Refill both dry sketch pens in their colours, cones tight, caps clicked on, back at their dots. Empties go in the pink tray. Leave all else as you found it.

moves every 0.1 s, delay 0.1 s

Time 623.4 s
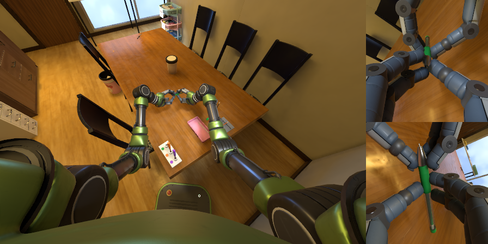C557 R491655409425528560505412547005t500488645i512510646m488510646e547636299 L482653405567533567508586450000t500509645i512489647m488496646e445646294

L501496500547523546500i500507497m500502499
L502496499547523546500
L502496499546522544500
L503497498545521543500m500501500
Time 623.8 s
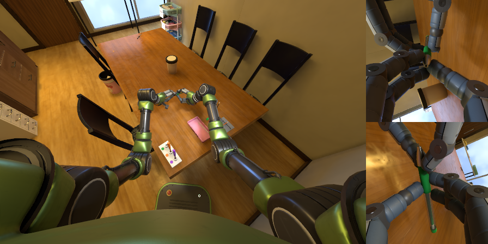C557 R491655409425528560505412547005t500488645i512509646m488510646e547636299 L482651405568532566453588505000t500508645i512489647m488497645e448649287

L503498498543520541500
L503498497541520539500
L502499497539519536500
L502499497537518534500
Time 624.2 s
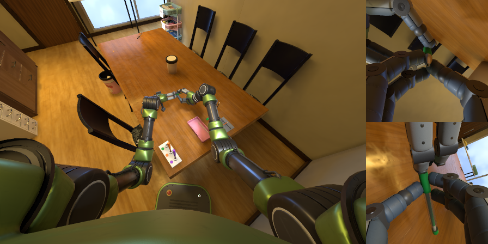C557 R491655410425528560505412547005t500488645i512509646m488510646e547636300 L483651405568533565428543554000t500508644i512489647m488497645e449653278

Ri500488495 L502500497535516532500
L502500497531514528500i500506498
L501500498521510519500t500500499i500503499m500497500
Lt500506500i500497500m500491501
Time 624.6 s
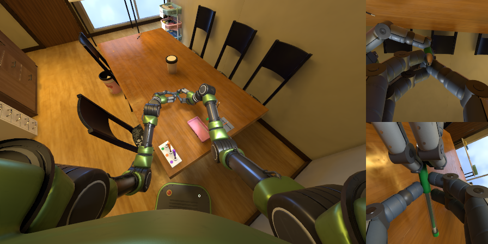C557 R491655410425528560505412547005t500488645i512509646m488510646e547636300 L484650404568534565435489575000t500507644i512490646m488497645e448654272

Lt500510501i500494500m500487501
L500500499502500500500t500510501i500493500m500488501
hold
Lt500503501
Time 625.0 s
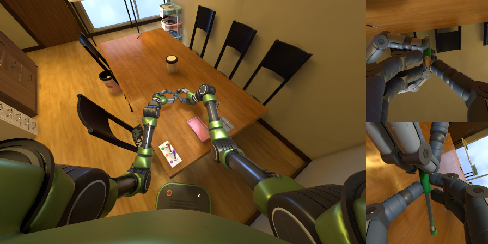C557 R491655410425528560505412547005t500488645i512509647m488510646e547636300 L484651404568534565440476576013t500516645i512485646m488486646e448655271

Li500499500
hold
L499499498
L497498496
L494496493t500499499
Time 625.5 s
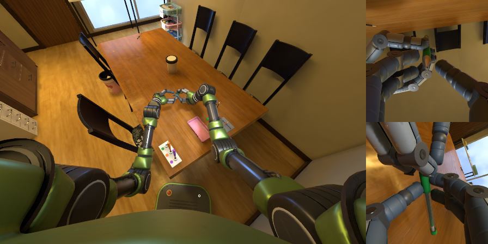C557 R491655410425528560505412547005t500488645i512509647m488510646e547636300 L484650404568533565440476576019t500519646i512483646m488483646e448655270

L491494490
L488493488
L488493487
L489494488
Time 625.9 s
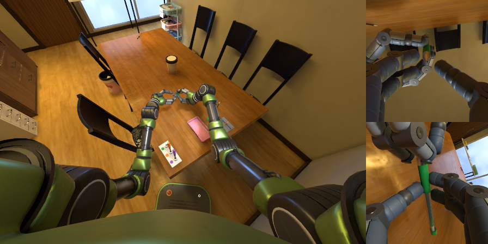C557 R491655410425528560505412547005t500488645i512509647m488510646e547636300 L481649402568533565440476576018t500518645i512483646m488483646e448655268

L492495490
L495497494
L498498497
hold
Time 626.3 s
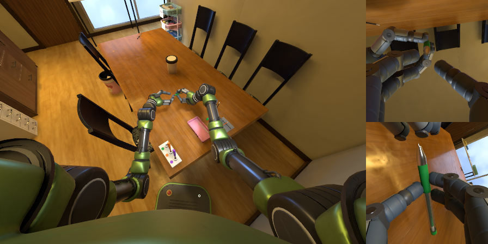C557 R491655410425528560505412547005t500488645i512509647m488510646e547636300 L478648399568533565439476576018t500518645i512483646m488483646e447656265

hold
R507502497500502498500 L504496499495502501500
R515505493499504496500 L508494500489504502500t500501500
R527509485498507492500 L516490502479508504500
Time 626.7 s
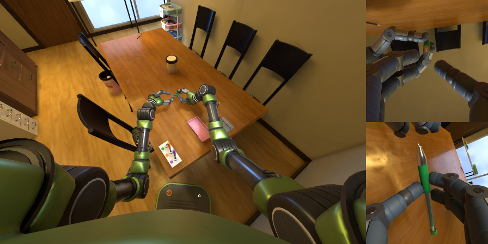C557 R492655409426529561505412547005t500488645i512509647m488510646e547636299 L478647399569535564440478577018t500518645i512483646m488483646e447656266

R537512476498509490500 L524488503471511506500m500499500
R542513465498511489500 L532487502463515508500
R543513455498511491500 L538489500459516511500t500501500i500499500
R540510447498509493500 L544492497457517514500
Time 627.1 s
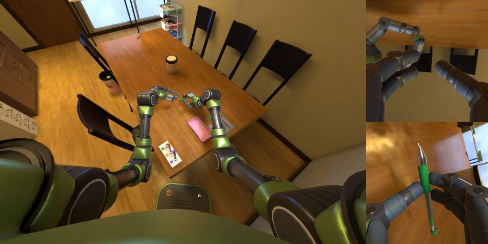C557 R504659401436538567500413549005t500488645i512509647m488510646e550642291 L487645399573557539452502588019t500519645i512483646m488482646e448652281

R537507442498507496500 L550497493458517517500t500501500i500498500m500499500
R532503438498505499500 L556503489462516520500i500499500
R528501435498504502500i500487494m500489496 L561509486468514523500t500501500i500499500m500499500
R525498433499502504500 L563516482477510525500
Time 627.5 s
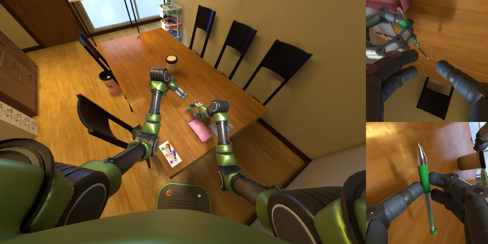C557 R517662383444542571500414551005t500488645i512509647m488510646e554651273 L503645397563578494465535587022t500520645i512481646m488481646e457637307

R522497432499501506500 L564522479486506526500t500502500i500499500m500499500
R519495432499499507500 L562528476495502527500
R516494431499499508500 L560531475503499527500i500499500m500499500
R513493432499498509500 L557535474509496527500i500499500m500499500
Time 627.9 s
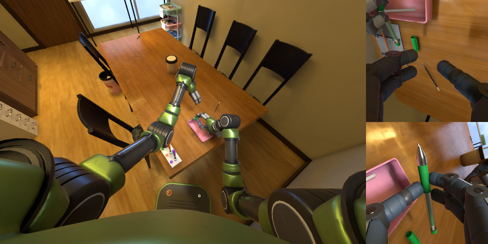C557 R525662364443540572507415552005t500488645i512509647m488510646e556657255 L525654393536590476460538583024t500521645i512480646m488480646e474626318

R512492433499498509500 L555536473513494525500i500499500m500499500
R510491438499497509500 L549536474515492522500
R508492445499498508500 L542532477515492519500
R505494458499498506500 L530525482512494514500
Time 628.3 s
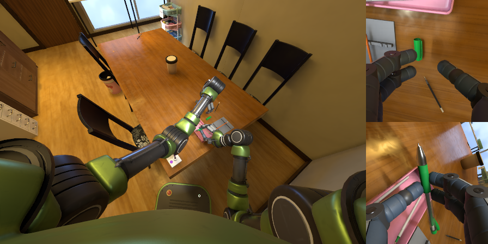C557 R529659342438535570514417554005t500488645i512509647m488510646e555657235 L542666385510599490446514583025t500522645i512479646m488480646e490624311

R502496471 L520517488508496509500
R500497484500499502500 L510510493
hold
L500501499501499500500
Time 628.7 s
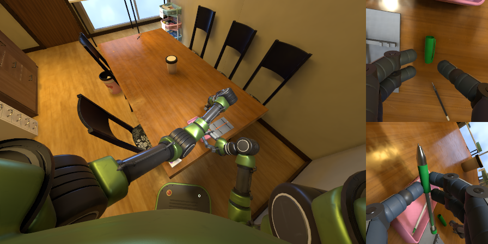C557 R531654326435532569517418554005t500488645i512509647m488510646e552652218 L550669375500600500442500581025t500522645i512479647m488479646e499619300

hold
hold
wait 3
R498500499 L498499499
L497499499
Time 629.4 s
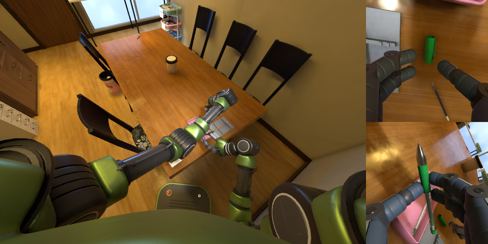C557 R530658333435532569517418554005t500488645i512509647m488510646e551655225 L549672382500600500441500581025t500522645i512479647m488479646e498622306

hold
hold
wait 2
L499503499
L498508500
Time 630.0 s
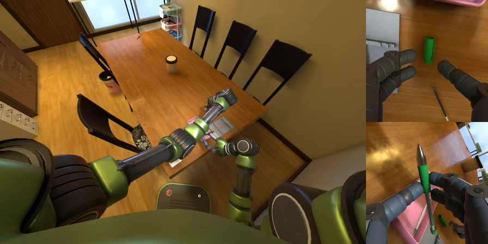C557 R530658332435532569517418554005t500488645i512509647m488510646e551655224 L548672382500600500441500581025t500522645i512479647m488479646e498623306

L497515500
L496519500500499500500
L496520500
L497518500
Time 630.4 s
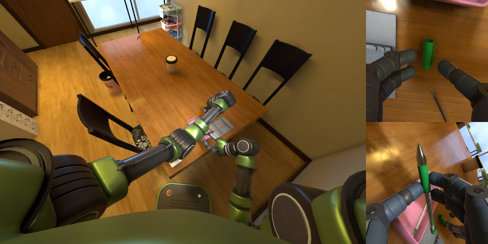C557 R530658333435532569517418554005t500488645i512509647m488510646e551655224 L548676382500600500441500581025t500522645i512479647m488479646e497623306

L498513500
L498508499
L499504499
hold
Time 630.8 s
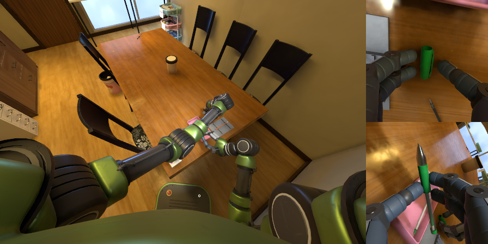C557 R530658332435532569517418554005t500488645i512509647m488510646e551655224 L547682382500600500440500580025t500522645i512479647m488479646e497623306

Lt500497500i500504500m500504500
Lt500496500
Li500504500m500504500
Lt500496500i500504500m500504500
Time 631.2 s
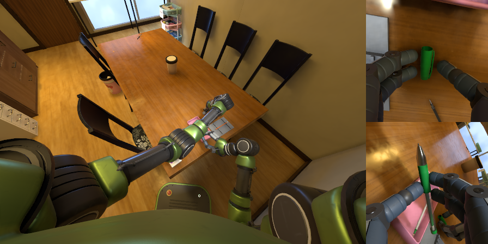C557 R528654328434532568517418554005t500488645i512509647m488510646e551652220 L545678378500600500439500579022t500520645i512481646m488482646e496620302

Lt500496500i500504500m500504500
Lt500496500i500504500m500504500
Lt500496500i500504500m500504500
Lt500496500i500504500m500504500
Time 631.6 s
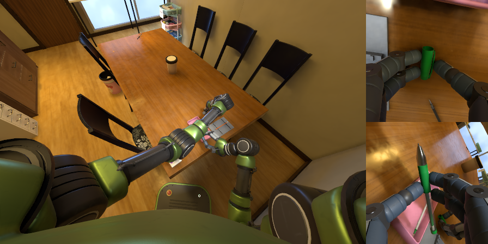C557 R531654325435532569517418554005t500488645i512509647m488510646e552652217 L549678375500600500440500580014t500516645i512485646m488486646e498620299

Lt500499500i500501500m500501500
Lt500497499i500502499m500502499
Lt500496498i500503499m500503499
Lt500494498i500504499m500504499
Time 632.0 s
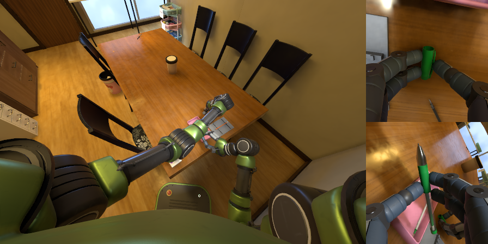C557 R528654328434532568517418554005t500488645i512509647m488510646e551652220 L545678378500600501439499579012t500516645i512486647m488487647e496620302

hold
Lm500504499
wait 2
L499500499
L499497499
L499492499
R498499500499500500500 L498486499
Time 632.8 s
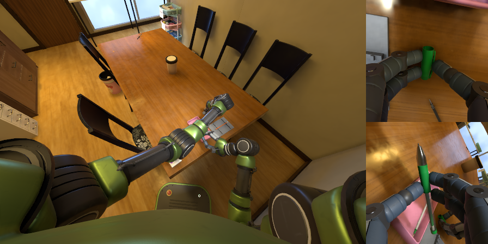C557 R531654326435532569517418554005t500488645i512509647m488510646e552652217 L549678375500600500441500580011t500515645i512487647m488487647e498620299

R494499505496502501500 L495478503498500497500
R488499513492506502500 L490472508496500494500
R478499527486511504500 L481468518493500488500
R469498540480516506500m500488495 L472466526489499483500
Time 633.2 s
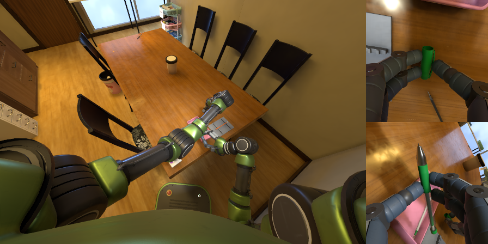C557 R530654327436534569519420557005t500488645i512509647m488510646e553652219 L547673376502600498440503580011t500515645i512486647m488487647e497620300

R462498550475519508500 L462464534485497477500
R458498555472521509500 L455463539482495473500
R456498557470522509500 L450463539480492470500
R455497557469523509500 L446463538480488470500
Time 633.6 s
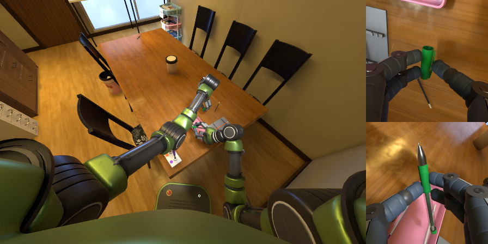C557 R519654342447547571538439569005t500488645i512509647m488510646e557654237 L537661386525595484442528576011t500515645i512486647m488487647e487618310

R456496556469523509500 L443463533482483471500
R457497555470522509500 L441465528484477473500
R461497551473521509500 L439467521488471476500
R466497545476518508500 L439471514493466478500
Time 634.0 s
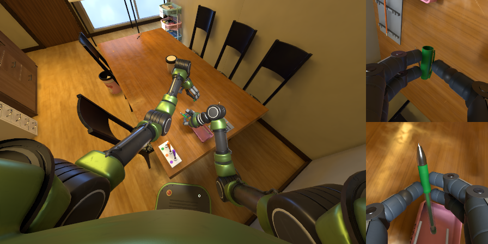C557 R504658368459566562562470573005t500488645i512509647m488510646e552654270 L519652404559576473445562556011t500515645i512486647m488487647e470616328

R475498534482514506500 L442476505500462481500
R484498522488509504500 L446481497507459484500
R492499511494505502500 L451487488513458487500
L456491482518458488500
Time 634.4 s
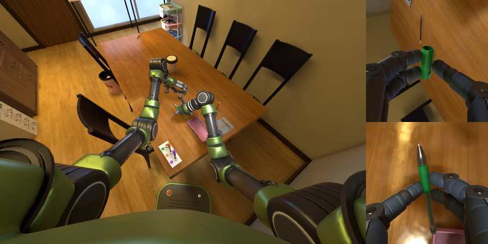C557 R495658381464577552575492565005t500488645i512509647m488510646e547647286 L500644409581559501444577531011t500515645i512486647m488487647e455627322

L461495477522459488500t500497499i500505498
L465498474525460489500
L470502472526464490500
L475505472525469491500
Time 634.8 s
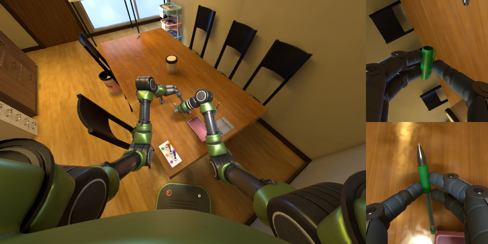C557 R492657379464578551576493565005t500488645i512509647m488510646e546646284 L485641401575542551442579520011t500515645i512487647m488487647e449646293

L484508473521476493500
L492510476516483495500
L501511480510490497500
L506512484506495498500
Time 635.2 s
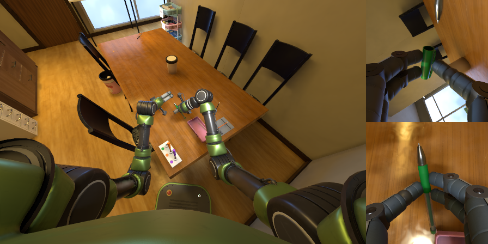C557 R493657379464578551576493565005t500488645i512509647m488510646e546646285 L477643393557520580442579522011t500515645i512487646m488487647e448655267

L508510489
L506507492
hold
hold
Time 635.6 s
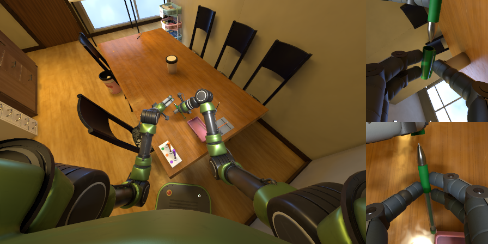C557 R493657379464578551576493565005t500488645i512509647m488510646e546646285 L479646389553514583443579523011t500515645i512487646m488487647e448657259

L501499499
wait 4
R501499499 L502499499
hold
hold
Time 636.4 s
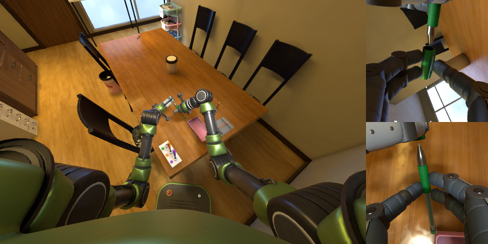C557 R493657379464578551576493565005t500488645i512509647m488510646e546646285 L479646388553514583443579523011t500515645i512487646m488487647e447657259

R501499499
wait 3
L500500498499500499500
L501502497
L502503496499500499500
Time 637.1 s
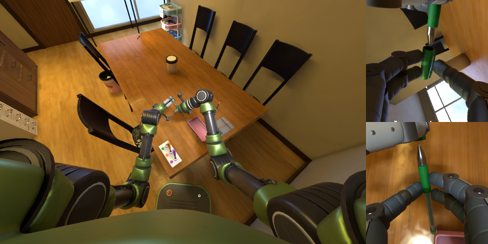C557 R493657379464578551576493565005t500488645i512509647m488510646e546646285 L480646388553515583443579523011t500515645i512487646m488487647e448657259

L504505494499500499500
L505506493
L507507492
L507506492
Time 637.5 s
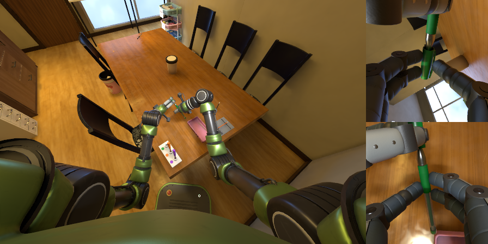C557 R493657379464578551576493565005t500488645i512509647m488510646e546646285 L481648387554515583444580522011t500515645i512487646m488487647e447657257

L507505493
L505504494
L504503496
L503502497
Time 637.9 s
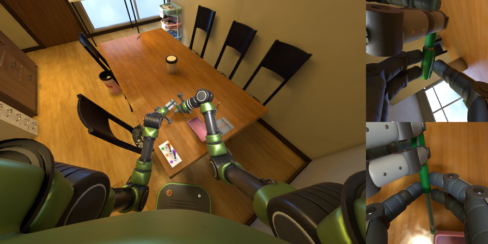C557 R493657379464578551576493565005t500488645i512509647m488510646e546646285 L483650385554515583444580522011t500515645i512487646m488487647e447657255

hold
hold
hold
Lt500498499i500502499m500502499
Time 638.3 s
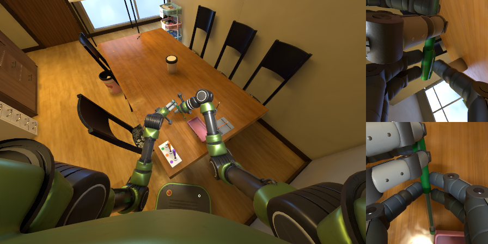C557 R493657379464578551576493564005t500488645i512510647m488510646e546646285 L483651385554515583444580522011t500515645i512487646m488487647e447657254

Lt500501500i500500501m500501500
Lt500501500i500498500m500498500
Lt500503500i500497500m500497500
Lt500504500i500496500m500495500
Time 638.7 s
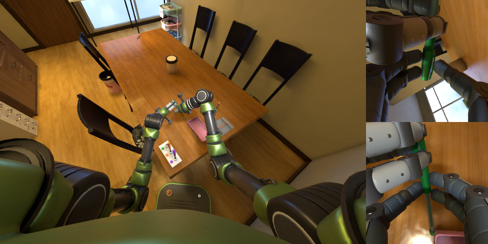C557 R493657379464578551576493564005t500488645i512510647m488510646e546646285 L483651385554515583444580522013t500517645i512486647m488487647e447657254

L500499499t500505500i500494500m500493500
hold
Li500496500
hold
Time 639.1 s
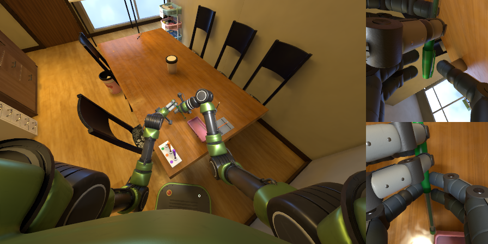C557 R493657379464578551576493565005t500488645i512510647m488510646e546646285 L484651384554515583444580522023t500521645i512481647m488481647e447657254

hold
hold
hold
Rt500514494i500486493
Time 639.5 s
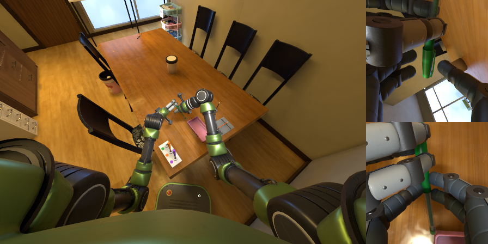C557 R493657379464578551576493565005t500488645i512510647m488510646e546646285 L483651384554515583444580522026t500522645i512479647m488479647e447657254

hold
L499499498
L498499495
L495498490
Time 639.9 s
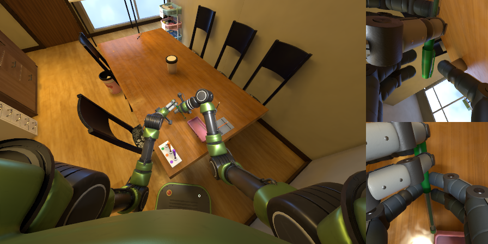C557 R493657379464578551576493565005t500488645i512509646m488510646e546646285 L483651384554515583444580522026t500522645i512479647m488479647e447657254

L492497485
L489496482
L487495480
L488496482
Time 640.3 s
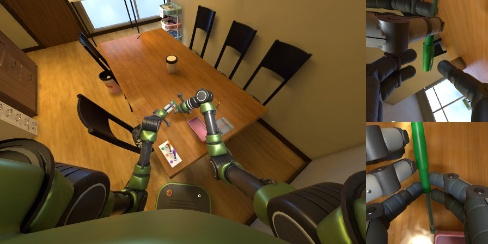C557 R493657379464578551576493565005t500488645i512509646m488510646e546646285 L481650380554515583444580522026t500522645i512479647m488479647e446657250

L491497485
L495498490
hold
hold
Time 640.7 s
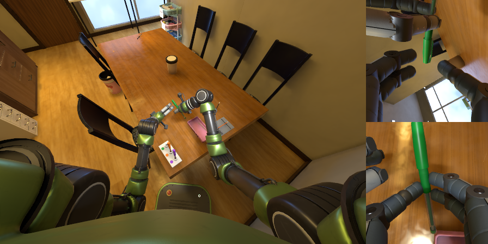C557 R493657379464578551576493565005t500488645i512509646m488510646e546646285 L478649375554515583444580522026t500522645i512479647m488479647e445657245

hold
R504498497 L500499499
R509496494
R517493489
R523491485
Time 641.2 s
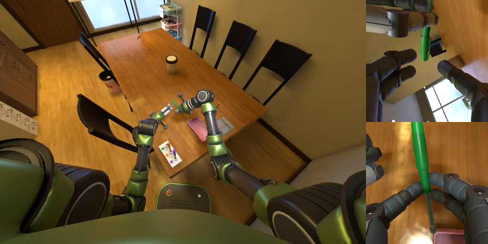C557 R495656378464578551576493565005t500488645i512509646m488510646e546646284 L477649375554515583444580522026t500522645i512479647m488479647e445657245

R527490483
R528489483
R523490486
R517493489i500487494m500487494
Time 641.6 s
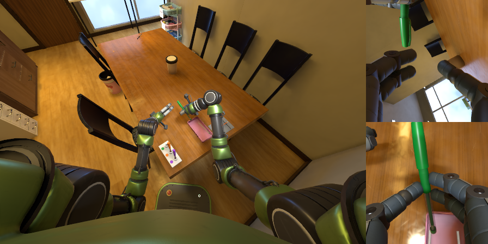C557 R503653374464578551576493564005t500488645i512509646m488510646e549648281 L477649375554515583444580522026t500522645i512479647m488479647e445657245

R510496493
hold
hold
L500499499
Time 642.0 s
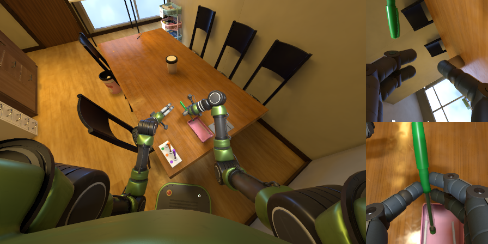C557 R507652372463578551576493565005t500488645i512509646m488510646e551649279 L477649375554515583444580522026t500522645i512479647m488479647e445657245

hold
hold
B498503500
B494513502
B487527503
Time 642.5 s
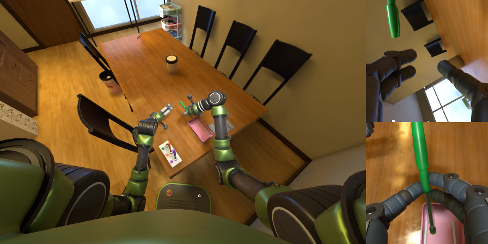C557 R506652371463578551576493565005t500488645i512509646m488510646e551649279 L477649375554515583444580522026t500522645i512479647m488479647e445657245

B481540505
B477549506
B475554507
B475553506
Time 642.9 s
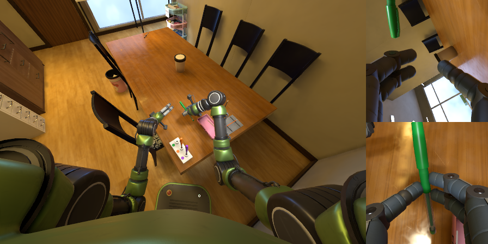C557 R500652369463578551576493565005t500488645i512509646m488510646e548649278 L471649373553515583444580522026t500522645i512479647m488479647e442657244

B477548505
B481538505
B487526504
hold
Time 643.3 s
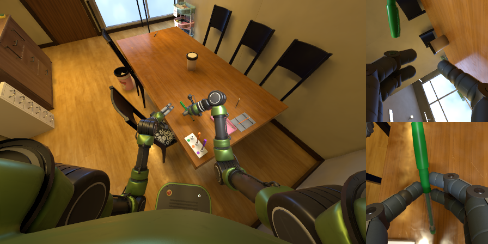C557 R505651368464578551576493564005t500488645i512509646m488510646e551648277 L475648372554515583444580522026t500522645i512479647m488479647e445656243

hold
R503500501500500501500
hold
R497498498
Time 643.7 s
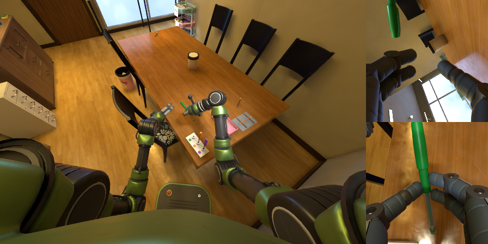C557 R506651369463578551577494564005t500488645i512509646m488510646e549648276 L477648373554515583444580522026t500522645i512479647m488479647e444656243

hold
hold
R501500499
hold
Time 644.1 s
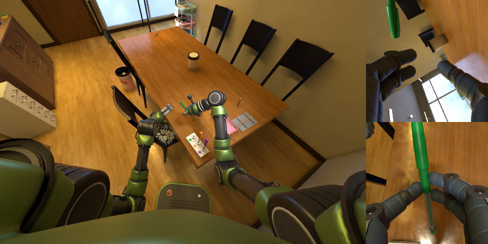C558 R510657370464578551577493564005t500488645i512509646m488510646e553654277 L481654374554515583444580522026t500522645i512479647m488479647e448662244

hold
hold
hold
R500500496503503501500
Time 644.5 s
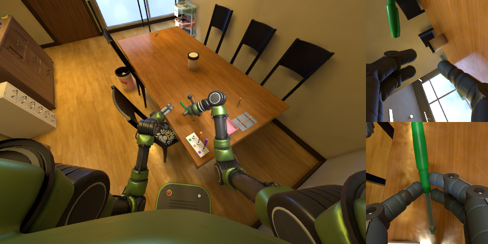C557 R505651369464578551576494564005t500488645i512509646m488510646e550648276 L476648373554515583444580522026t500522645i512479647m488479647e444656242

R500501492507507502500
R497500487514511504500
R493496483521515507500
R487488480527516511500
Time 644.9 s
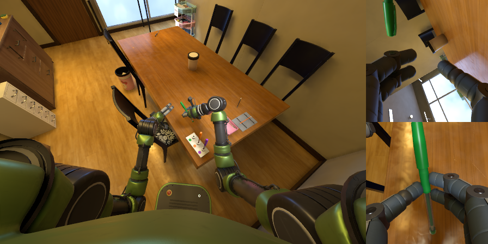C557 R505651367466572561582490557005t500488645i512509646m488510646e550650270 L477648373554515583444580522026t500522645i512479647m488479647e444656242

R482479479530515515500
R478468479532514518500
R476462480533512520500
R477456478533512522500
